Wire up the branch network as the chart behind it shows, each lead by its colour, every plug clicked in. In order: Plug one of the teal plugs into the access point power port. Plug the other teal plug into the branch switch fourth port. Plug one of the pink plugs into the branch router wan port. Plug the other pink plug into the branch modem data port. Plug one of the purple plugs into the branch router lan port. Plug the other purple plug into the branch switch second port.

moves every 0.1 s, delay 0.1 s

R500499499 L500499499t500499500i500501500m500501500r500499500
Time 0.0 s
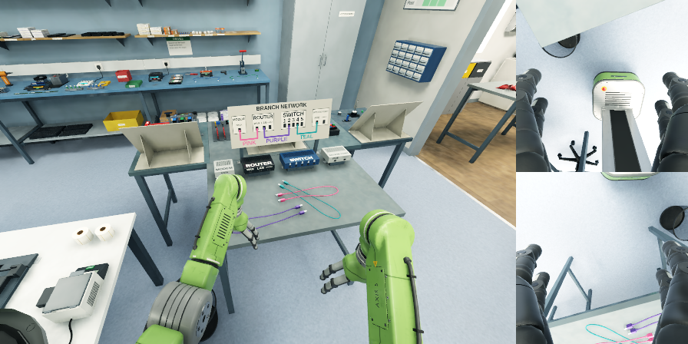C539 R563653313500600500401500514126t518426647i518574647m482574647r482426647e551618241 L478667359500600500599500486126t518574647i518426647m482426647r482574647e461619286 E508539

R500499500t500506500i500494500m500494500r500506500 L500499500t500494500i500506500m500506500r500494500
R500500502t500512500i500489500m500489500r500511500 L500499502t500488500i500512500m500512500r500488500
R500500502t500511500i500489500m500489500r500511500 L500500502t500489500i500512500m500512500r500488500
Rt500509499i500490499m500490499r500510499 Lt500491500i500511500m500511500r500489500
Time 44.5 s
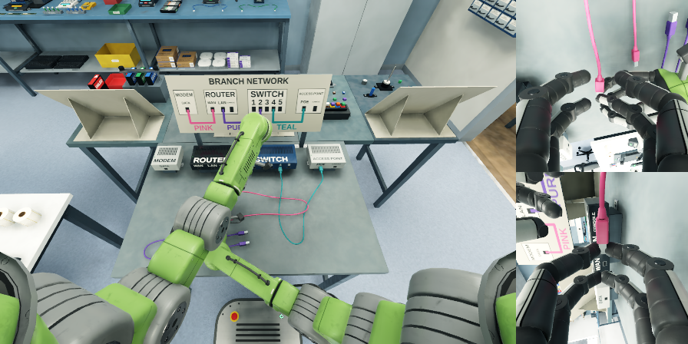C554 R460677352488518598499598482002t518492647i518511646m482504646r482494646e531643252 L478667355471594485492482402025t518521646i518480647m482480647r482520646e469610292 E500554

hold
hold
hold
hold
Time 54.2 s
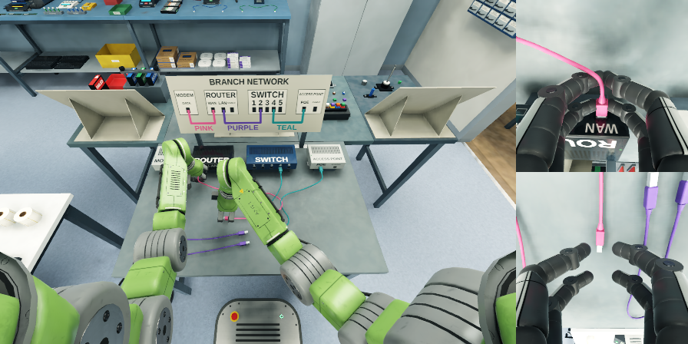C554 R468679333480598499506501400023t518481646i518519647m482519646r482481646e526628272 L435685378501596529400502498000t518506645i518496646m482489646r482512646e444624283 E500554

L500497511
hold
hold
L500497503
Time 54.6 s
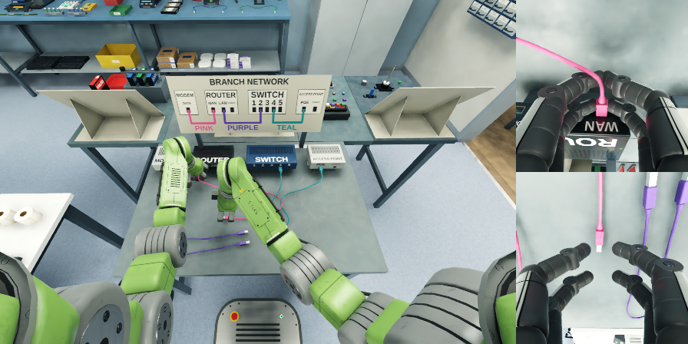C554 R468679333480598499506501400023t518481646i518519647m482519646r482481646e526628272 L435685379501596529400502498000t518506645i518496646m482489645r482512646e444623285 E500554

L500497498
L501498496
L501498494
R501499498 L501498494
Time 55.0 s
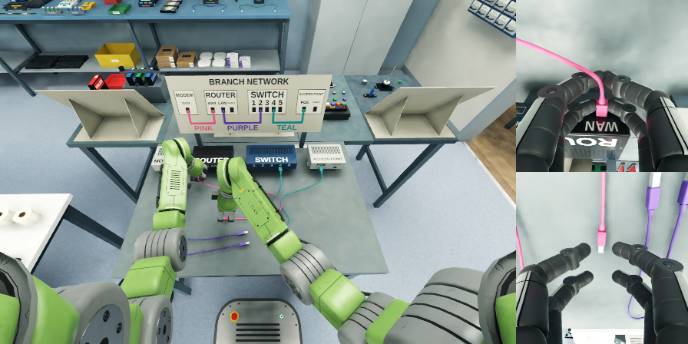C554 R468679332480598499506500400023t518481646i518519647m482519646r482481646e527628270 L435685377501595530400502498000t518506645i518496646m482489646r482512646e444624280 E500554

hold
hold
hold
hold
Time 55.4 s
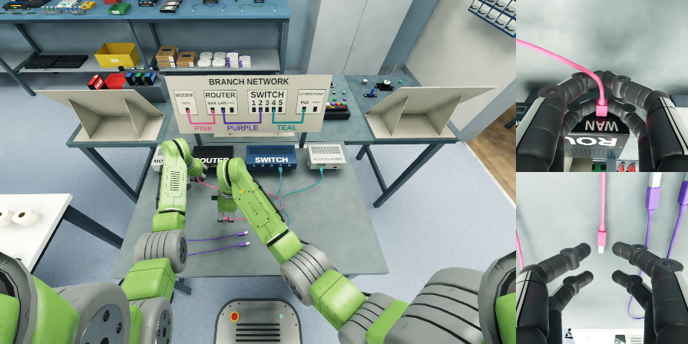C554 R468679332480598499506500400023t518481646i518519647m482519646r482481646e527628270 L435685376501595530400502498000t518506645i518496646m482489646r482512646e444624280 E500554

R496503498500501501500 L501499498t500478486i500532477m500534479r500466479
R491507499500503501500 L501499500t500492494i500514490m500519490r500481490
R485513499500504500500 L501499500t500508500i500492499m500499499r500501499
R482519499499505500500 Lt500514501i500483501m500491501r500508501
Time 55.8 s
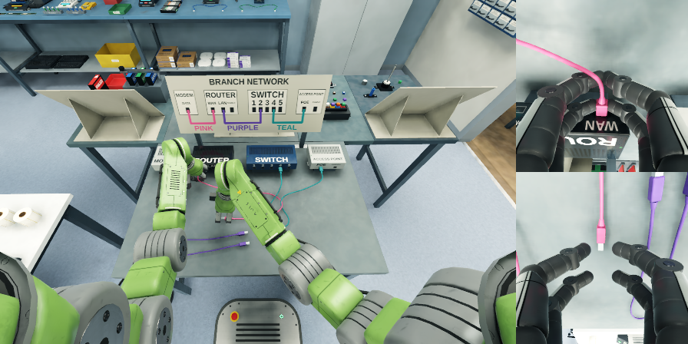C554 R464683332479598500502500400023t518481646i518519647m482519646r482481646e524629272 L435685377501595530400502498000t518508645i518496644m482488646r482513646e444624282 E500554

R487520500500504500500 Lt500513502i500481502m500490501r500509501
R494518500500502501500t500502500i500497500m500498500r500502500 L500498500i500487502m500491501
R499513499t500504500i500495500m500496500r500504500 L501494499i500496501m500497501r500503501
R501507499i500495500r500504500 L501489496500499500500
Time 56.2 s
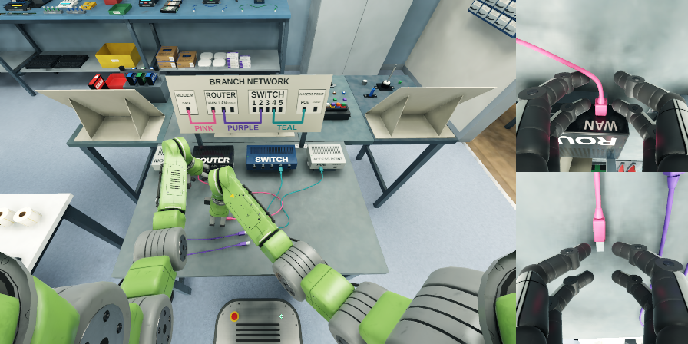C554 R460691332479598499498499400019t518483646i518517647m482518646r482483646e523629273 L435684377501595530400502498026t518520646i518479646m482478647r482521647e444624282 E500554

R501503499t500504500i500495500m500496500r500504500 L495483492498494500500m500501500r500499500
Rt500504500i500495500m500496500r500504500 L487478489496487500500
Rt500504500i500495500m500496500r500504500 L474476486494476500500
R501500499t500504500i500495500m500496500r500504500 L463476483491466500500
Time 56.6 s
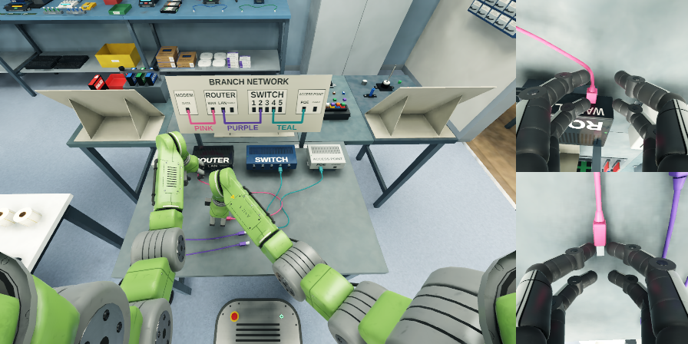C554 R460691333479598500499499400008t518488646i518511647m482513646r482488646e522630273 L428675373496597525403501478025t518521647i518479647m482479647r482521647e443622282 E500554

Rt500504500i500495500m500496500r500504500 L455474480490458501500
Rt500499500i500499500m500496500r500504500 L451473479491454503500
Rm500496500r500505500e500501501 L452475478492454506500e487479515
Ri500500499m500496500r500505500e500502501 L453475479494455508500e486478516
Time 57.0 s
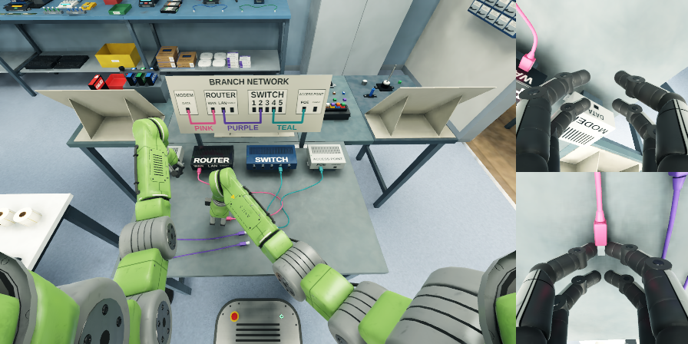C554 R460692333479598500498499400007t518487647i518510647m482508646r482493647e523630273 L405664363481598503443491418025t518521647i518479647m482479647r482521647e438615286 E500554

Rm500496500 L456477480495459509500
Rt500506497i500490496m500492496r500508496 L461479482496464509500
Rt500517492i500475487m500478487r500522486 L473485487498474508500
Rt500526486i500464477m500466476r500534475 L485490492499484506500
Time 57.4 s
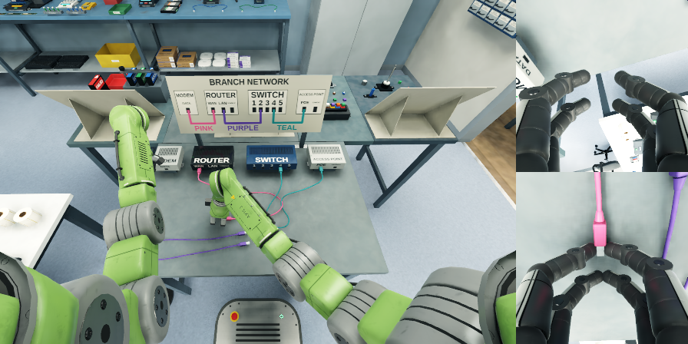C554 R460692332479598500498499400003t518489646i518508646m482506646r482495646e523630273 L391657356473595488485484403025t518521647i518479647m482479647r482521647e433608291 E500554

L494495496499492503500
Rt500518491i500474485m500475485r500524485 L499497498
Rt500511495i500482492m500484492r500516492
hold
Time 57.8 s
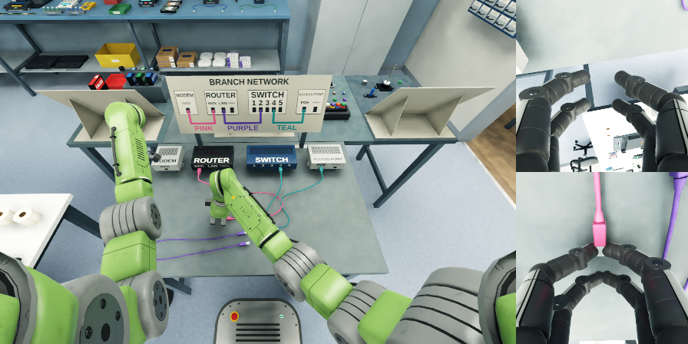C554 R460692332479598500498499400002t518490646i518508646m482506645r482496645e523630273 L389656355471595486492483402025t518521647i518479647m482479647r482521647e432607292 E500554

Ri500482491
R501496500501501499500
R501491501502501499500
R499487502507500500500
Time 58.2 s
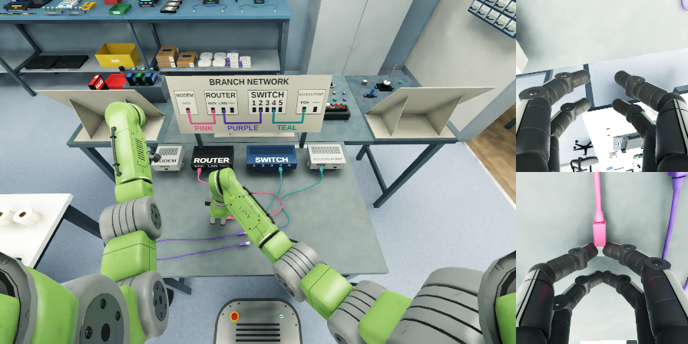C554 R460690333480598501498501400003t518489646i518508646m482506645r482495646e523630272 L389656355471595486492483402025t518521647i518479647m482479647r482521647e432607292 E500554

R497485503513500500500
R494484506522501499500
R491485508529501499500t500514494i500480490m500482490r500519490 L503499498
R490486509531501499500t500516492i500476487m500478487r500522487 L511499498
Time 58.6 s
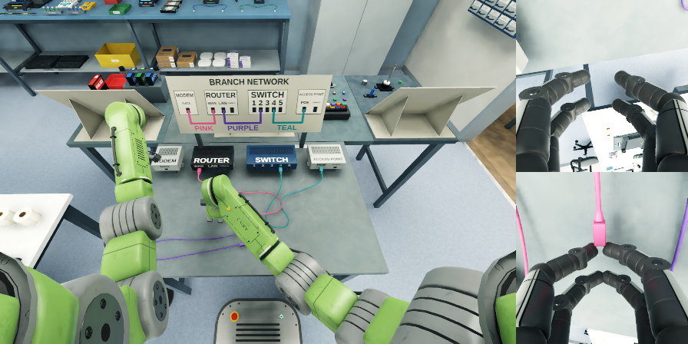C554 R457684337481593531497531405003t518489646i518508646m482506645r482495646e525634264 L389656355471595485492482402025t518521647i518479647m482479647r482521647e432607292 E500554

R490488510531501499500t500519490i500472483m500474484r500526483 L522499499
R489491512533501499500t500522488i500469480m500471481r500529480 L536499499
R488493514535501498500t500524486i500466477m500468478r500532477 L549499499
R487495515535502498500t500526485i500463474m500465475r500535475 L558499499
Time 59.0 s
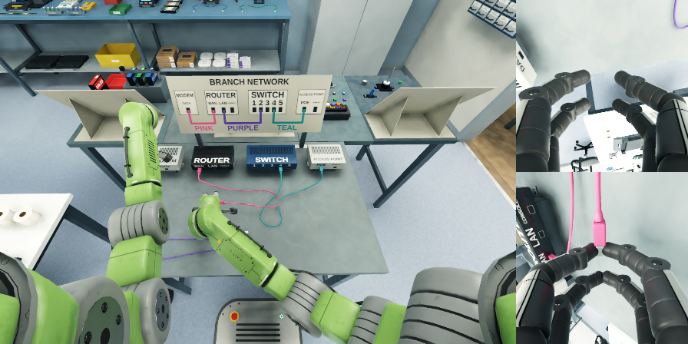C554 R453679344484568571497572430002t518490646i518507646m482506645r482496645e527638256 L404656355471595486492483402025t518521647i518479647m482479647r482521647e439609290 E500554

R486497515535502499500 L562500499
R487498514532501498500 L563500498e524495496
R488499512528501498500 L564500498
R491499508521501499500 L562499499
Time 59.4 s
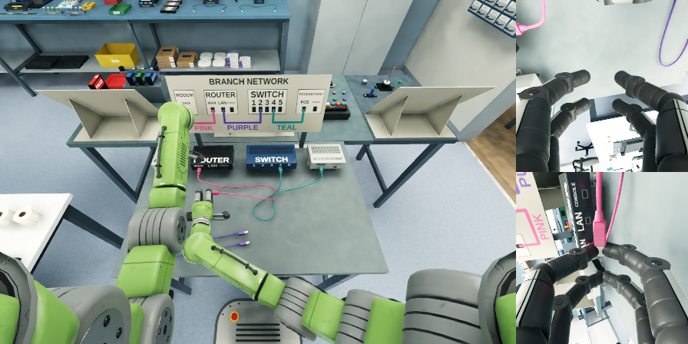C554 R447676351488529595498595470001t518490646i518507646m482506645r482496645e520639256 L431655355470594486492483402025t518521647i518479647m482479647r482521647e449607288 E500554

R494498505514500500500 L559499499e522491503
R498499502507500500500t500523487i500466477m500468478r500532478e491496504 L559501498e522491504
Rt500517491i500474484m500475485r500524485 L558502498500501499500e522493505
R501499499t500511495i500482491m500484492r500516492 L545509498e517499504
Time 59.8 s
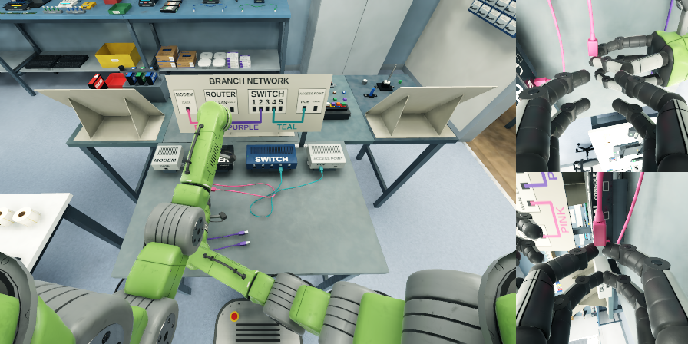C554 R445676353488517598498599483002t518490646i518508646m482506645r482496645e516638258 L456656355470594486491483402025t518521647i518479647m482479647r482521647e460605288 E500554

L528517498
L512522499
L502523499
L499519498
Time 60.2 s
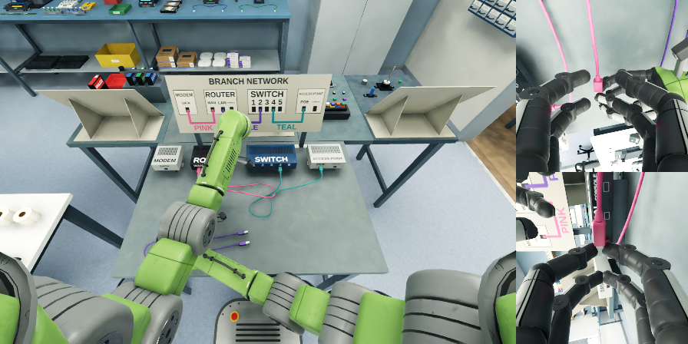C554 R445676353488517598498598483003t518489646i518508646m482506645r482495646e516638258 L463665355471595486491482402025t518521647i518479647m482479647r482521647e462609289 E500554

L499512498
L500505499
hold
hold
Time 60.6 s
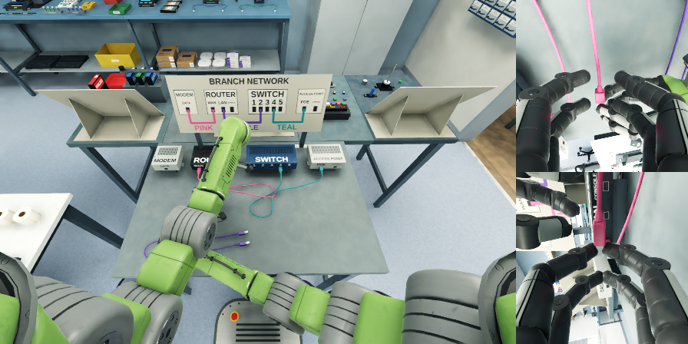C554 R445676353488517598499598483003t518489646i518508646m482506645r482495646e516638258 L463668355471595486491483402025t518521647i518479647m482479647r482521647e462612289 E500554

hold
L498504499500499501500
L496508499500499502500
L495512498500499503500
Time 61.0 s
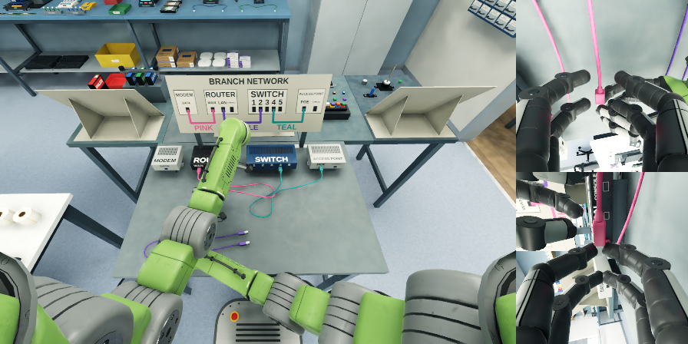C554 R445676353488517598499598483003t518489646i518508646m482506645r482495646e516638258 L462670355470594485492482402025t518521647i518479647m482479647r482521647e462613289 E500554

L495514498t500497500i500503500m500503500r500497500
L496512498501500502500t500495500i500505500m500505500r500494500
L497507498t500495500i500505500m500505500
Lt500495500i500505500m500505500r500494500
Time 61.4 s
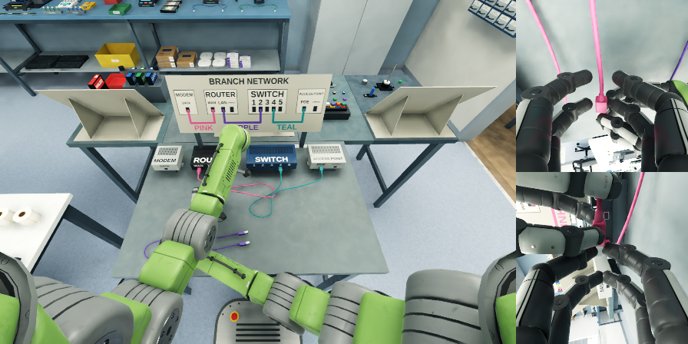C554 R445676353488517598499598483003t518489646i518508646m482506645r482495646e516638258 L460676354467593486493482402017t518516647i518483647m482483647r482516647e462616288 E500554

Lt500495500i500505500m500505500r500494500
L501499499t500495500i500505500m500506500r500494500
Lt500495500i500505500m500501500r500499500
L501500499t500495500i500505500
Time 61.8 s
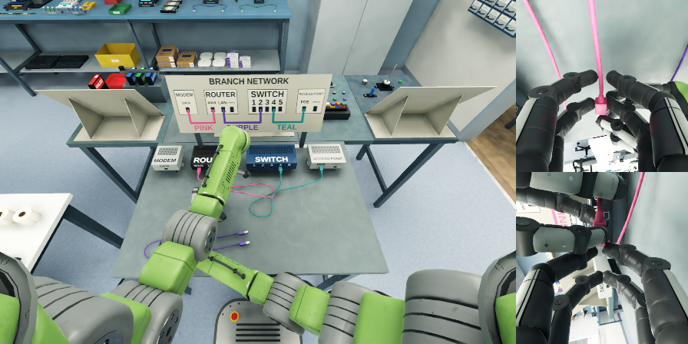C554 R445676353488517598499598483003t518489646i518508646m482506645r482495646e516638258 L460676354467593486493483402006t518510647i518489647m482485648r482513648e462616288 E500554

L500500499t500495500i500505500
Lt500495500i500506500m500501499r500499499
Lt500497498i500505497m500508497r500492497
Lt500490494i500517491m500521491r500479491
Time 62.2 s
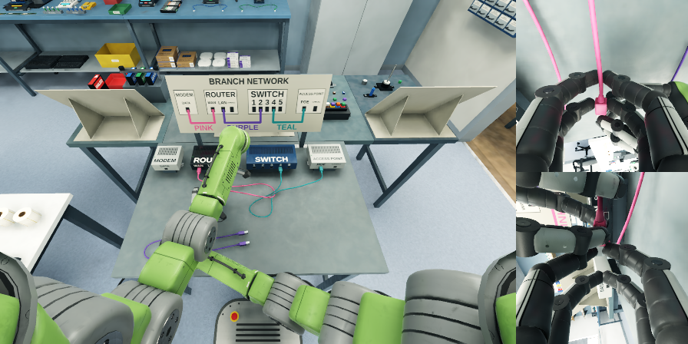C554 R445676353488517598498598483003t518489646i518508646m482506645r482495646e516638258 L460676354467593486493483402000t518506647i518493647m482485647r482513647e462616288 E500554

L500500499t500495496i500509494m500513495r500487495
Lt500499499i500503499m500507498r500493498
Lt500489495i500516492m500521491r500479491
Lt500479488i500530481m500534480r500466479
Lt500474483i500536473m500541473r500459472
